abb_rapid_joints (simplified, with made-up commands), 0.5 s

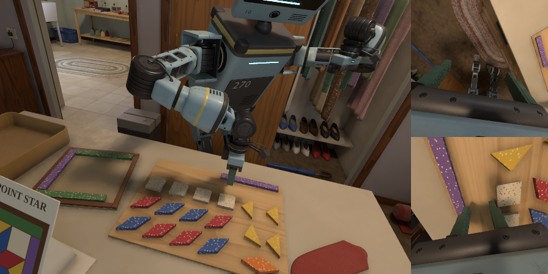R joints 118 62 -111 118 -99 73 8, 427 -308 842, 0 -1 -100, 75 -66 1, 38. L joints 122 36 -66 114 107 -113 83, 406 149 1112, 0 0 -100, 0 -100 0, 110. Torso joints 416. Base. Camera 859 -741 1362, -69 49 -53, 52 85 11
T_ROB_R: MoveAbsJ [117.8,62.4,-110.7,117.8,-98.5,73.2,8.3], v10, fine, tool0;
T_ROB_R: g_MoveTo 37.9;
T_ROB_L: MoveAbsJ [121.9,35.5,-65.6,114.2,107.1,-112.9,83.3], v10, fine, tool0;
T_ROB_L: g_MoveTo 110.0;
Set_torso [415.7];
Set_base [0.0,0.0,0.0];

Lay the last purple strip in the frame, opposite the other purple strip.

T_ROB_R: MoveAbsJ [115.1,43.1,-108.7,109.3,-97.2,72.3,21.5], v300, fine, tool0;
T_ROB_L: MoveAbsJ [122.0,35.5,-65.5,114.2,107.1,-112.9,83.3], v10, fine, tool0;
